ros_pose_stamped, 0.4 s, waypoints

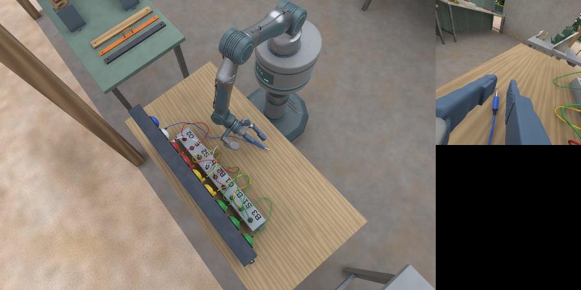R 459 317 73, -31 86 -41, 94 35 1, 23. Base. Camera 836 652 1382, -15 -33 -93, -79 61 -9
pose: {position: {x: 0.4591, y: 0.3169, z: 0.0729}, orientation: {x: -0.477, y: -0.690, z: -0.315, w: 0.443}}
gripper: {position: 0.0232}
base: {forward: 0.0000, left: 0.0000, turn_left: 0.000}

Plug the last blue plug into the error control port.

pose: {position: {x: 0.4549, y: 0.3145, z: 0.0170}, orientation: {x: -0.418, y: -0.710, z: -0.289, w: 0.487}}
base: {forward: 0.0001, left: 0.0000, turn_left: 0.000}
